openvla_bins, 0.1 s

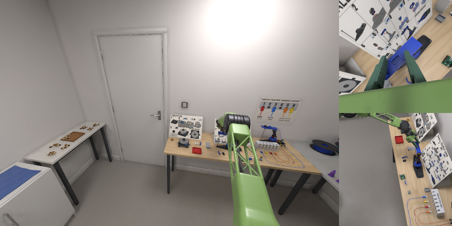R 612 206 1350, 44 49 75, 73 28 -62, 43. Base. Camera 970, 0 -91 -42

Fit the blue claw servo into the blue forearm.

132 127 120 128 133 130 122 128 128 128
